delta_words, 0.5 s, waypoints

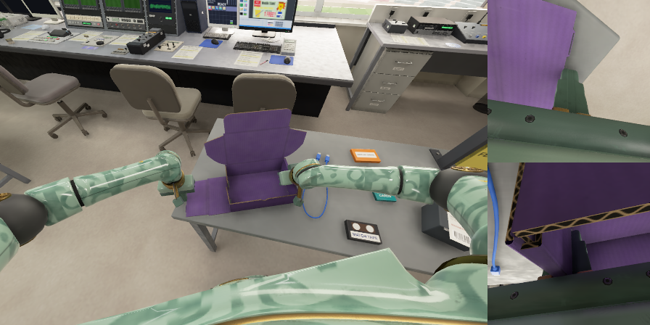R 176 599 378, -7 87 49, -99 1 -16, 9. L -229 614 297, -3 100 -1, -99 -3 -15, 0. Base. Head -11 53. Camera 627, 0 79 61, 100 0 0

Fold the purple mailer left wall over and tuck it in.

R down 8 tipaway 1 tipleft 1 close 2 L right 14 up 30 away 3 tipright 2
